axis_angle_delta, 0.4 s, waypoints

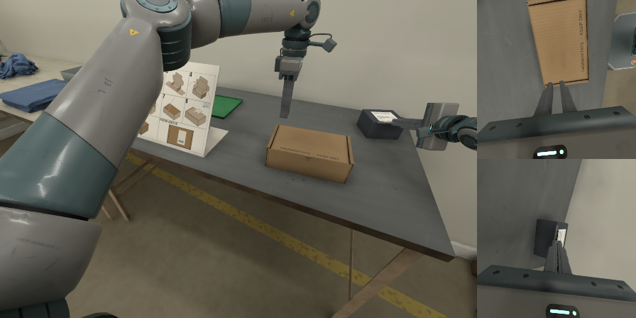R 915 -274 92, 85 33 -41, 40 11 91, 0. L 739 97 149, 0 0 -100, -100 -2 0, 18. Base. Head 20 39. Camera 136 29 438, 72 27 -63, 35 -94 0

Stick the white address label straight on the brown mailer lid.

right position: -2.1 0.3 4.0; rotation: -0.12 0.69 -0.71 1.0; gripper: 0.1
left position: 0.0 0.0 0.0
base: 0.0 0.0 0.0
head: -0.3 0.0
